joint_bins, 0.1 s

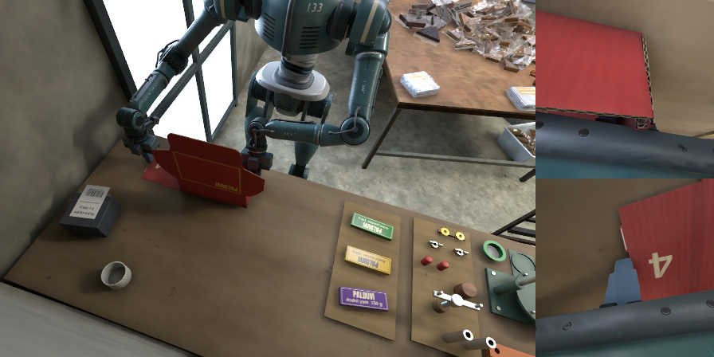R joints 26 37 -22 72 42 -89 1, 476 -387 13, -1 1 -100, -9 100 1, 0. L joints 52 14 -95 93 25 -86 93, 427 19 22, 45 13 -88, -11 99 9, 14. Torso joints 484. Base. Camera 951 214 878, -54 -15 -83, -36 93 6

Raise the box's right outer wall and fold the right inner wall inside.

128 130 130 135 131 122 131 0 128 128 128 128 128 128 128 13 128 128 128 128
